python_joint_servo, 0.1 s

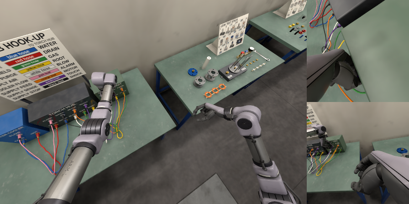R joints 0 42 123 77 -75 28, 420 -242 279, -29 63 -72, 95 27 -15, 23, tips 15 28 125, 22 66 125, 5 66 125, -11 40 66, -27 38 59. L joints 50 2 35 -2 -88 128, 645 307 132, 33 -42 -84, 54 -65 54, 7, tips 14 -35 124, 21 -57 126, 5 -57 125, -12 -43 56, -28 -40 51. Torso joints 632. Base. Head 0 64. Camera 222 0 873, 44 0 -90, 0 -100 0
right.servo_j([-0.001, 0.735, 2.138, 1.341, -1.301, 0.483])
right.gripper.move(0.023)
right.move_thumb(0.015, 0.028, 0.125)
right.move_index(0.022, 0.066, 0.125)
right.move_middle(0.005, 0.066, 0.125)
right.move_ring(-0.011, 0.040, 0.066)
right.move_little(-0.027, 0.038, 0.059)
left.servo_j([0.870, 0.043, 0.618, -0.030, -1.542, 2.225])
left.gripper.move(0.007)
left.move_thumb(0.014, -0.035, 0.124)
left.move_index(0.021, -0.057, 0.126)
left.move_middle(0.005, -0.057, 0.125)
left.move_ring(-0.012, -0.043, 0.056)
left.move_little(-0.028, -0.040, 0.051)
torso.move(0.632)
base.move(0.000, 0.000, 0.000)
head.move(0.000, 1.116)

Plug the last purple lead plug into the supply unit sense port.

right.servo_j([0.005, 0.729, 2.135, 1.339, -1.307, 0.482])
right.move_index(0.022, 0.065, 0.125)
right.move_ring(-0.012, 0.040, 0.066)
left.servo_j([0.901, 0.045, 0.569, -0.035, -1.512, 2.225])
left.gripper.move(0.000)
left.move_thumb(0.020, -0.072, 0.105)
left.move_index(0.019, -0.035, 0.116)
left.move_middle(0.005, -0.039, 0.115)
left.move_ring(-0.012, -0.042, 0.057)
left.move_little(-0.028, -0.040, 0.052)
head.move(0.001, 1.116)
